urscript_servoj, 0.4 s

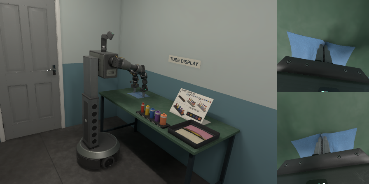R joints 77 -1 -122 44 -58 12 53, 612 -120 814, 0 0 -100, -100 2 0, 2. L joints 76 -7 -128 36 -56 18 53, 618 88 815, 0 1 -100, 100 -2 0, 3. Torso joints 832. Base. Camera -1064 -1945 1636, 62 72 -30, 77 -64 7
servoj([1.3382, -0.0113, -2.1303, 0.7699, -1.0070, 0.2073, 0.9312]) # right
rq_move(249) # right
servoj([1.3288, -0.1278, -2.2258, 0.6350, -0.9831, 0.3148, 0.9223]) # left
rq_move(249) # left
set_torso([0.832])
set_base([0.000, 0.000, 0.0000])

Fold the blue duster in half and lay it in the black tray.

servoj([1.4025, 0.0302, -2.0841, 0.8778, -1.0589, 0.1820, 0.9630]) # right
rq_move(255) # right
servoj([1.4007, -0.0774, -2.1604, 0.7673, -1.0336, 0.2679, 0.9519]) # left
rq_move(243) # left
set_base([0.000, 0.000, 0.0004])
